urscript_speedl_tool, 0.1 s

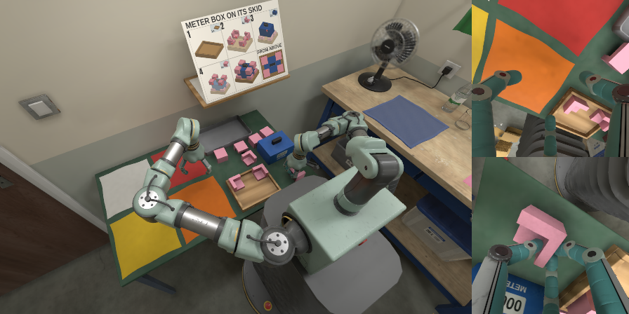R 283 955 598, 0 100 0, -86 0 -50, 12, tips 0 -20 146, 9 7 144, -8 7 145. L -170 813 540, 1 100 0, 1 0 100, 89, tips 0 53 146, 46 -26 147, -45 -26 147. Base. Camera 993, 0 81 59, 100 0 0

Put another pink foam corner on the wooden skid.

speedl(in_tool([0.000, 0.000, 0.000, 0.00, 0.00, 0.00]), a=5) # right
rq_move(255) # right
set_thumb([0.000, 0.000, 0.000]) # right
set_index([0.000, 0.000, 0.000]) # right
set_middle([0.000, 0.000, 0.000]) # right
speedl(in_tool([0.000, 0.000, 0.000, 0.00, 0.00, 0.00]), a=5) # left
rq_move(94) # left
set_thumb([0.000, 0.000, 0.000]) # left
set_index([0.000, 0.000, 0.000]) # left
set_middle([0.000, 0.000, 0.000]) # left
set_base([0.000, 0.000, 0.00])
